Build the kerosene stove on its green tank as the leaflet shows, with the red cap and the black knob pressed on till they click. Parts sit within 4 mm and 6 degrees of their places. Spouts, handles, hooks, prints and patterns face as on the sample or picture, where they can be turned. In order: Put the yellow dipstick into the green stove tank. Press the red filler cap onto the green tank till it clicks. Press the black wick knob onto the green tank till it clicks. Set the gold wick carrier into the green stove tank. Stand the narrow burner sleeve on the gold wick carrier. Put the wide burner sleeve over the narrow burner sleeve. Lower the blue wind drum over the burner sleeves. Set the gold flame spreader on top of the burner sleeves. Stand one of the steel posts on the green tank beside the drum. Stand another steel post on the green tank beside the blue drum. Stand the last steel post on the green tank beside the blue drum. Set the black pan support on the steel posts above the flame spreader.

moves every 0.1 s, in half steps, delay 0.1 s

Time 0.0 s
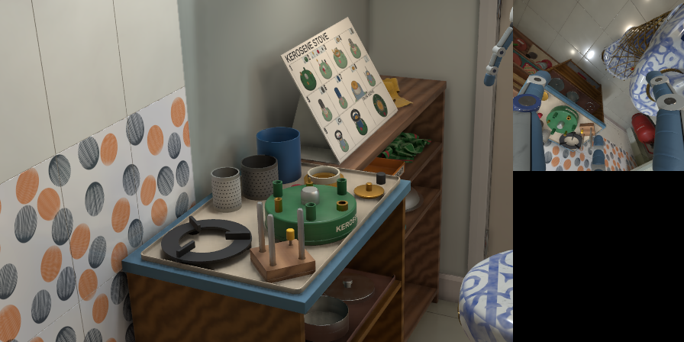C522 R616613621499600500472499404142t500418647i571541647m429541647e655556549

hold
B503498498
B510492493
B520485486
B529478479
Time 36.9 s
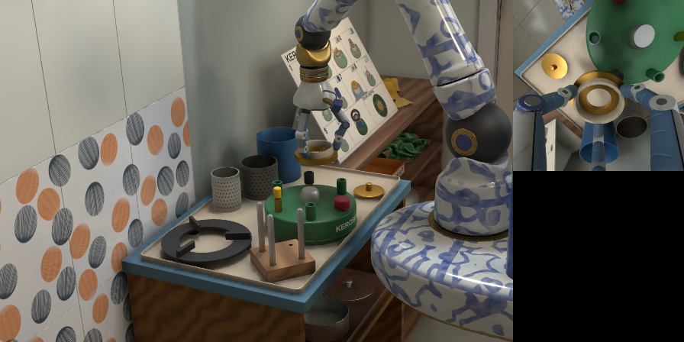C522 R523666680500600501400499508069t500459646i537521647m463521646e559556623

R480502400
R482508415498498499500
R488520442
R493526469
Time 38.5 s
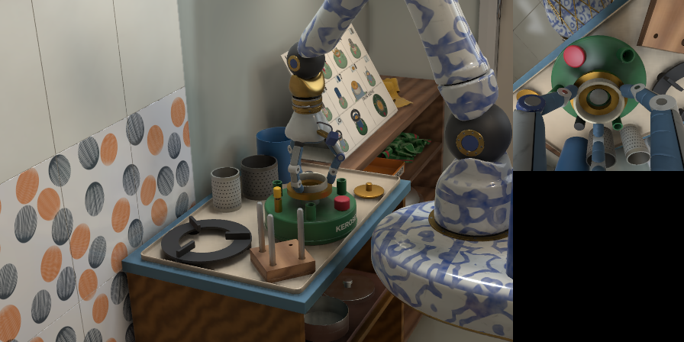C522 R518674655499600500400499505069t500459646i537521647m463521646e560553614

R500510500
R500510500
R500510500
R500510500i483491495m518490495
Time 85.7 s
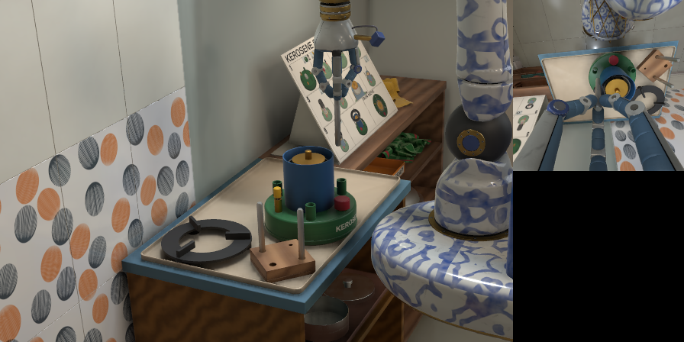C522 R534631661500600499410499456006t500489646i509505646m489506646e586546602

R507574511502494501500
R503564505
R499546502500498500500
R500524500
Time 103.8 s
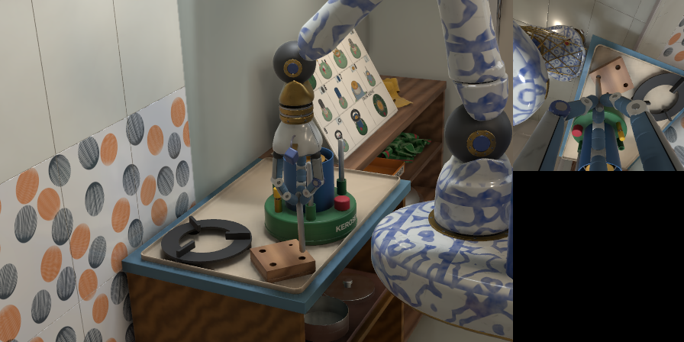C522 R511660607500600499424500565006t500491646i510505646m490506646e575547598

R497428524500522500500
R494438534500520500500
R492450546500520500500
R492462554501522498500
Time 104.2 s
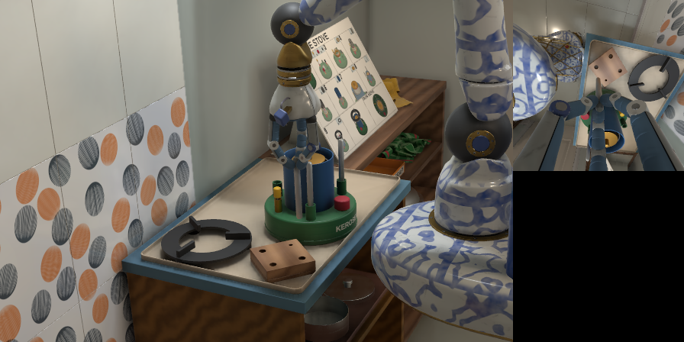C522 R510644612499600499434500575006t500491646i510505646m490506646e583546598

R489466570501526498500
R485468583500530500500
R485466592500532500500
R486466596502534501500
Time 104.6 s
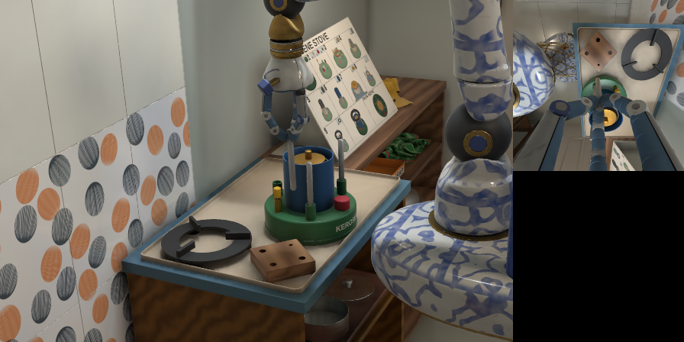C522 R507636627499600499450501587006t500491646i510505646m490506646e580546600

R486466594502534501500
R485468592500532500500
R486474581501528498500e455510518
R489480572502524499500
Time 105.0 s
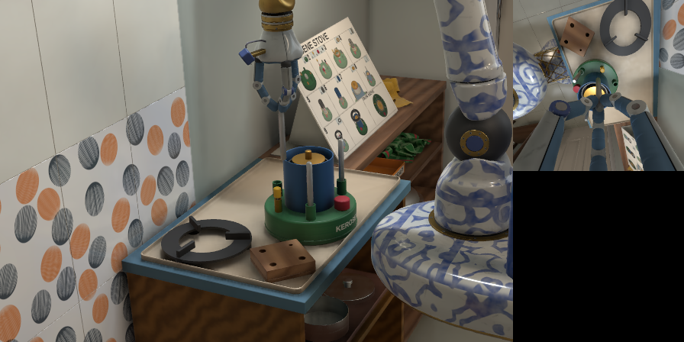C522 R504629647499600499473501596006t500491646i510505646m490506646e572548605

R490496555502520501500
R492514546502516501500
R493534536502516501500i481491488
R496550526502516501500
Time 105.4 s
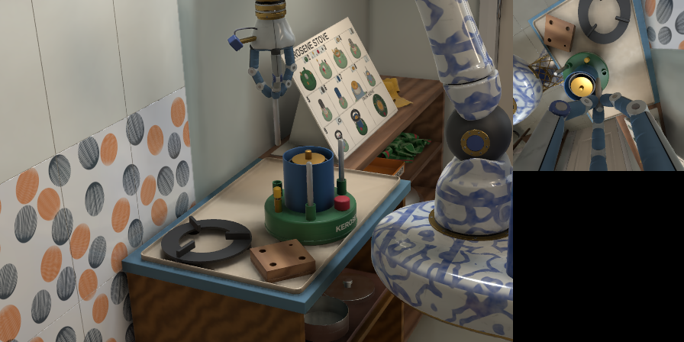C522 R502628661500600499489501599006t500491646i510505646m490506646e563550609

R498568514500518500500
R498576506499518502500
R499564502501514502500
R502544501502508501500
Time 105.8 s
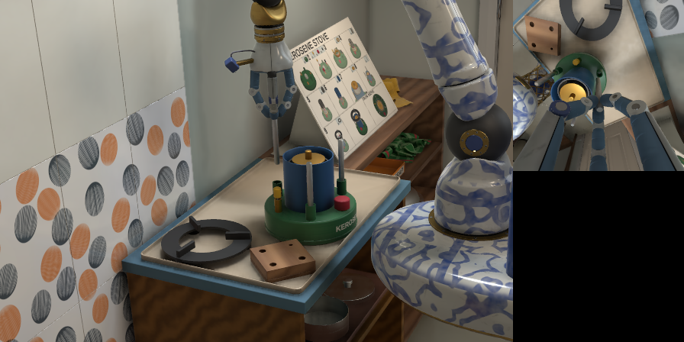C522 R501642665500600499502501600006t500491646i510506646m490506646e558553612

R500522500
hold
hold
hold
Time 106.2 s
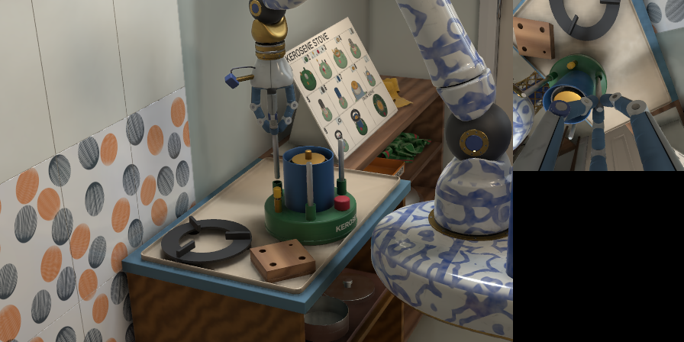C522 R501648665500600500506500600006t500491646i510506646m490506646e556554612

hold
R500500500
R500504500502500501500
R501508498503500503500
R501510498
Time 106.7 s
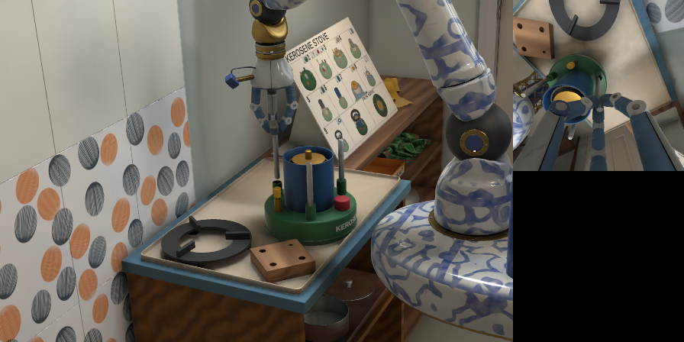C522 R501649665499600501506499600006t500491646i510506646m490506646e556554612

R500510500
R500510500
R500510500
R500508500
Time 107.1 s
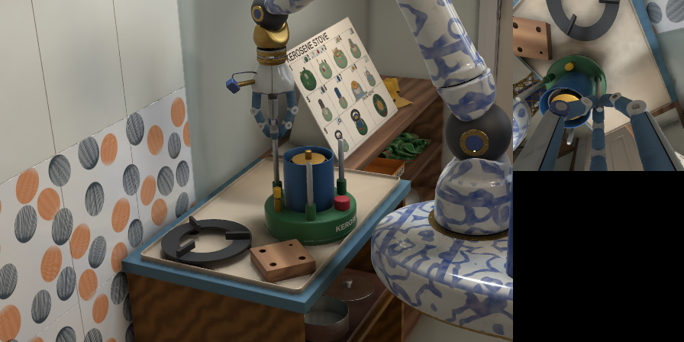C522 R501651665498600502506499600006t500491646i510506646m490506646e556554612

R500508500t500512493i481490487m519491488
R500510500
R500510500
R500508500
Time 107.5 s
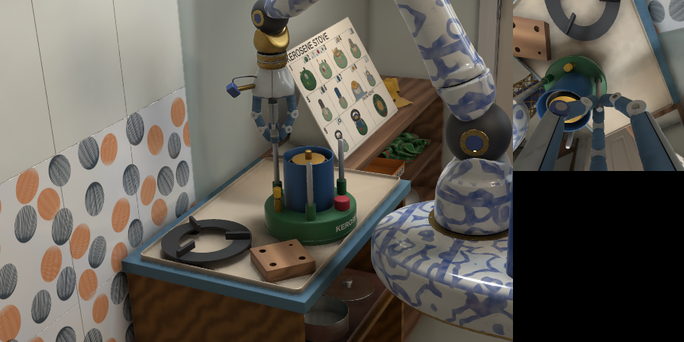C522 R501653665498600502506499600006t500491646i510505646m490506646e555554612

R500508500
R500510500
R500510500
R500510500
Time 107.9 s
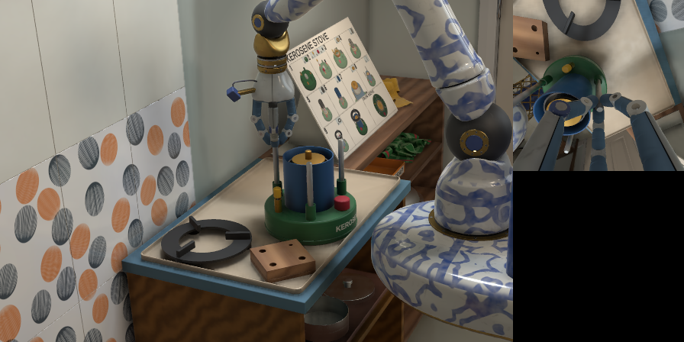C522 R501655665498600502506498600006t500491646i510505646m490506646e554555613

R502510501
R500510500
R500508500
R500504500
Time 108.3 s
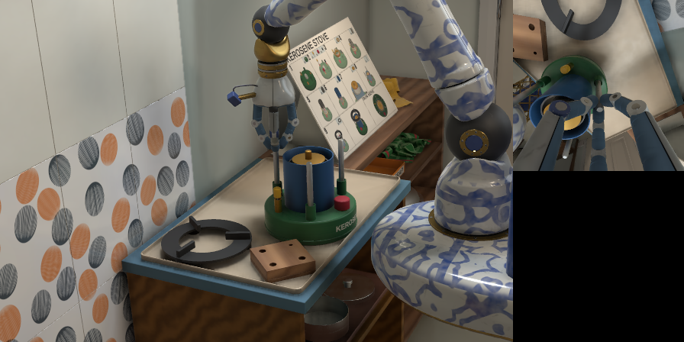C522 R501658665498600502506498600006t500491646i510505646m490506646e553555613

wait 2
Rt500506497i490495494m510495495
R500500500500498500500t500501500i499500500m501500500
Rt500499500i501500500m499500500
Rt500498500i501501500m499501500
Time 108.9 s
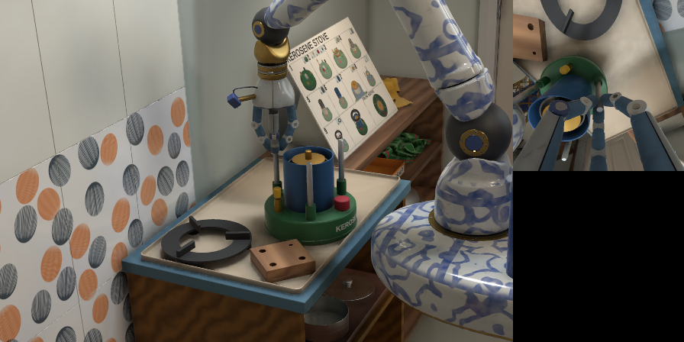C522 R501658665498600502505498600007t500490646i511506646m489506646e553555613

Rt500498499i501501499m498501499
Rt500497499i502501499
Rt500491500i508505500m492505500
Rt500485501i512507501m488507501
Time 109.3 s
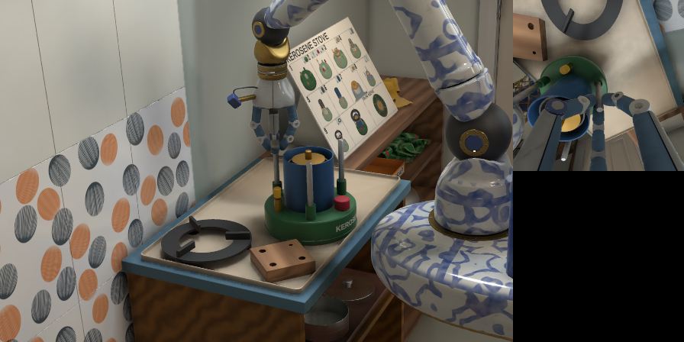C522 R501658665498600502505498600013t500487645i513507646m487507646e553555613

Rt500482501i515509501m485509501
R500496500t500481500i516509500m484509500
R500480500t500486500i512507500
R500462500t500492500
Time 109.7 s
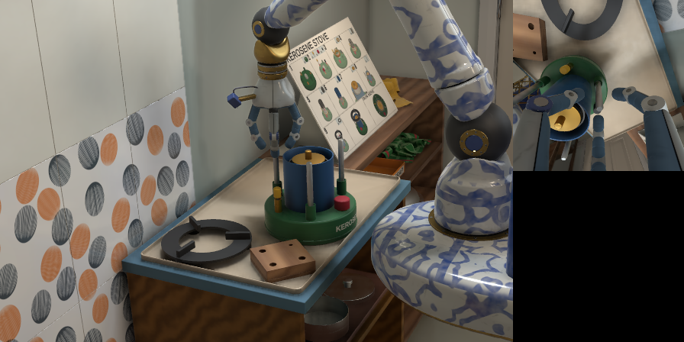C522 R501658665498600502505498600052t500466646i529517647m470517647e553555613

R495454494500498500500i503502500
R488456490501494498500
R476470482501492498500
R464488473500492500500
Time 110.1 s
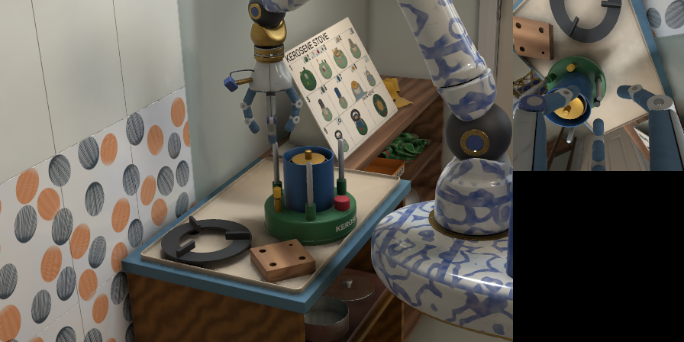C522 R499648663498600502502498600063t500461647i534519647m466520646e556554612

R453510463498488499500
R442528456498484499500
R435546451500480500500
R432556448500478500500
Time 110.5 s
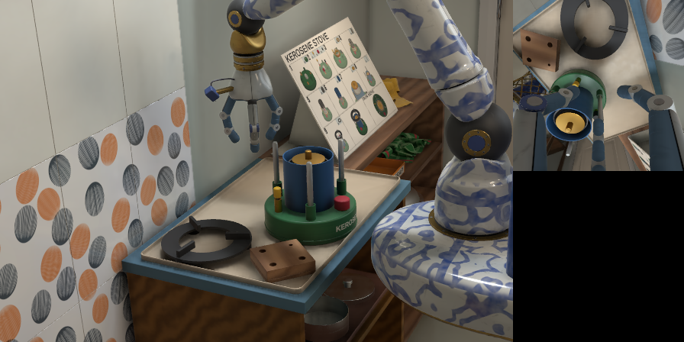C522 R488652655499600501492499600063t500460647i534519647m466520646e551556610

R434562449498478499500
R435566451498478499500
R439570452498478501500
R444572456499478502500
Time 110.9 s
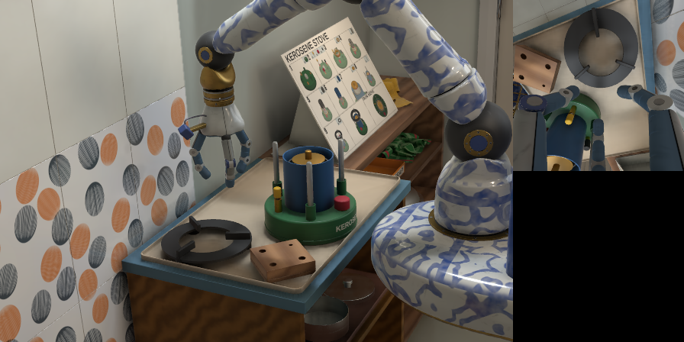C522 R474666643500600500475500597063t500460647i534519647m466520646e539563610

R454572465499482502500
R466570475499486502500
R479558485499490502500
R490544493500494500500
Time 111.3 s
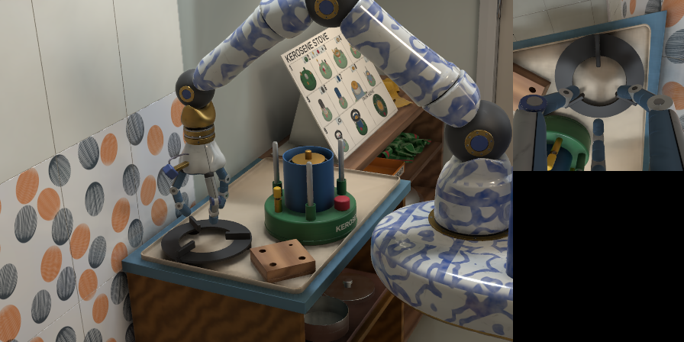C522 R465682636500600500463500593063t500460647i534519647m466520646e528572610

R499524498
hold
hold
hold
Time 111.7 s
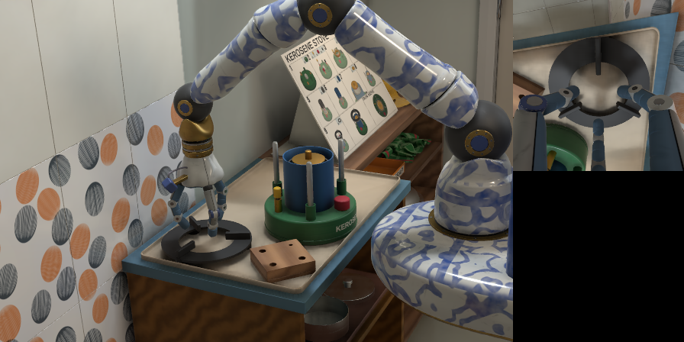C522 R464686636500600500462500592063t500460647i534519647m466520646e525575610

hold
hold
R500516500499498502500
R499532502
R499538502500498500500
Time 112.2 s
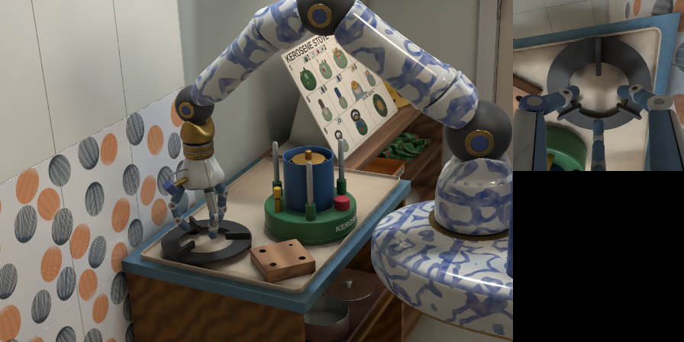C522 R464689636500600500461500592063t500460647i534519647m466520646e525576611

R500534500
R500520500
hold
hold
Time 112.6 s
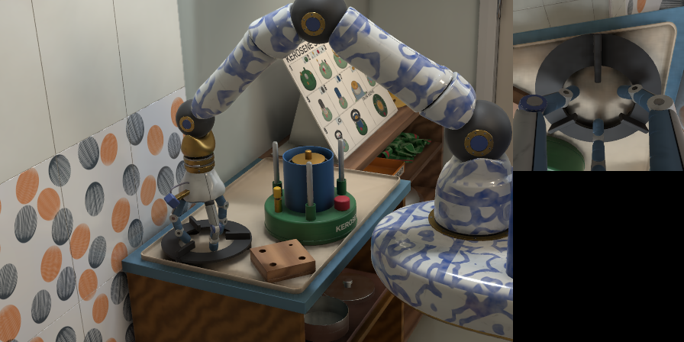C522 R464695636500600500460500592063t500460647i534519647m466520646e523579612

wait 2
R500502500t500497500i503502500m498502500
R500506500t500492500i507505500m493504500
Rt500486500i512507500m488507500
R500502500t500483500i515508500m485509500
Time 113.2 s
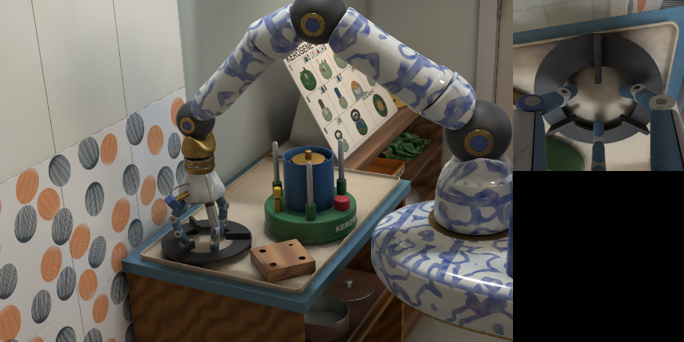C522 R464695636500600500460500592072t500455647i538522647m462522646e522580612

Rt500488500i511506500
Rt500488500i510506500m487508500
Rt500486500i511507500m485509500
Rt500485499i513508499m483511499
Rt500483499i515510499m482512499
Rt500481498i517511498m480514498
Rt500479498i518512498m478515498
Rt500478498i520513497m476517497
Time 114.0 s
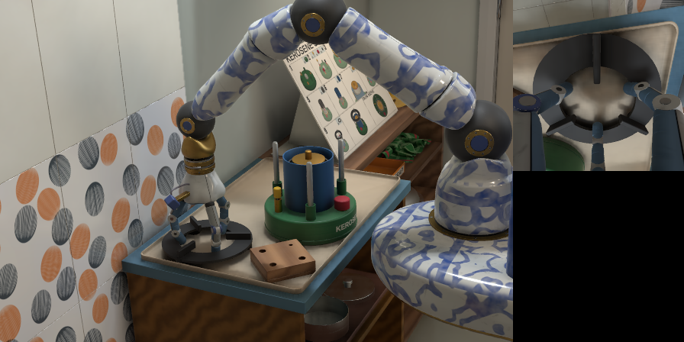C522 R464695636500600500460499592082t500450647i543524647m458522647e522580611

Rt500476498i522514497m474518497
Rt500474497i523515496m473520496
Rt500472497i525516496m471521495
Rt500470496i526517495m469522494
Rt500468495i527518494m468523492
R502494499496498499500t500467495i528519494m466524492
R502478499t500465494i529520493m464525491
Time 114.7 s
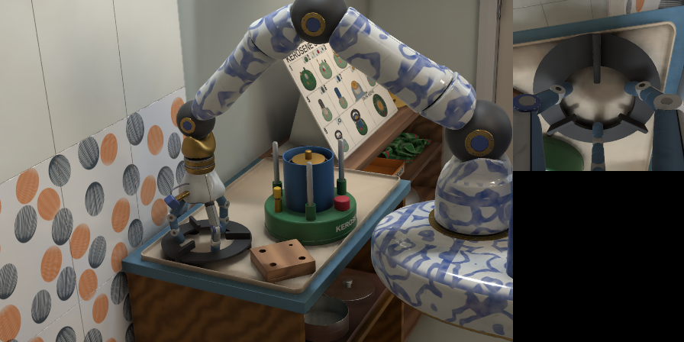C522 R464695636499600501460499592083t500450647i544524647m458523647e522579611

R502452499498494499500t500463493i531521492m463526490
R502420501498488499500t500462493i532522492m462527489
R502402501498486499500t500460492i534523491m461528488
R501398502500484500500t500459491i535524490m459529486
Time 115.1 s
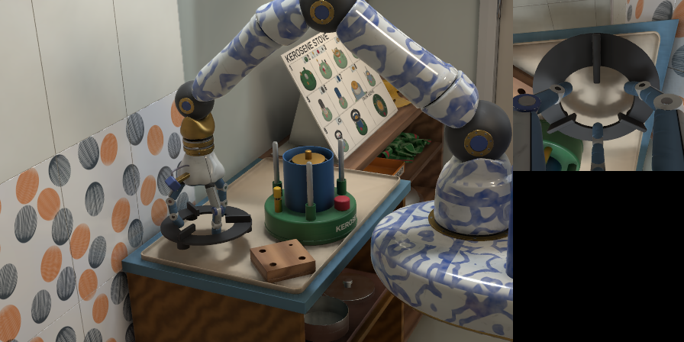C522 R465683636500600500454500589084t500449647i544524647m457523647e526574611

R505404504500484500500i536525489m458530485
R513410504500484500500t500458490i538526488m457531484
R523426507500486500500t500457490i539527487
R532440512500486500500i540528486
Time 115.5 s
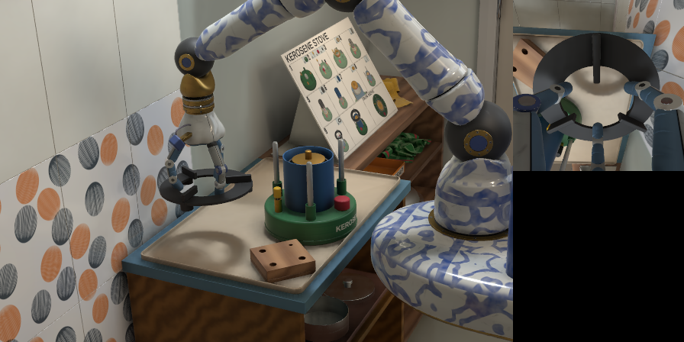C522 R466663637499600500443500582084t500449647i544524647m457523647e535566610

R542454515501486498500i541529486m458531485
R553466518501486498500t500456490i542529485
R566472522500486500500
R581474529500484500500m458532485
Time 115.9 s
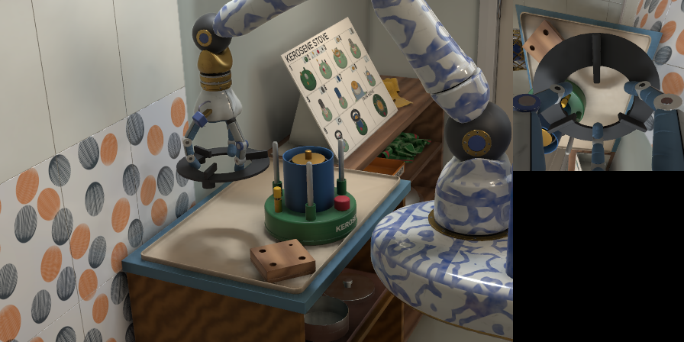C522 R476654640499600500435500576084t500450647i544524647m457524647e544559610

R591474532500480500500t500455489m458532484
R595474533499480498500i542530485
R593474532499482498500
R593474532501482498500i541530485
